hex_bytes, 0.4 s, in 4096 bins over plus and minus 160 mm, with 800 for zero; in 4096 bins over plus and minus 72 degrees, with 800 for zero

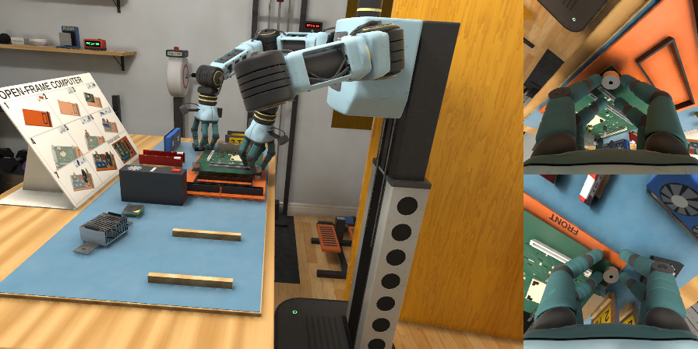R -173 339 1169, -8 100 -4, -54 -1 84, 21, tips 19 -18 131, 19 19 131, -19 20 131, -19 -19 131. L -2 338 986, -15 98 14, -68 0 -74, 22, tips 19 19 131, 19 -19 132, -19 -13 130, -19 13 130. Base. Camera 396, 2 35 94, 100 -6 0

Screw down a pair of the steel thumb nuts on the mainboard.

7F08507F97CF7F6A18EE280083B7E780079C7DD8007A77DD8008657DF80F7B78018787FBA10F577FE7BF7E580086B7CC8008687D58007987D5800800800
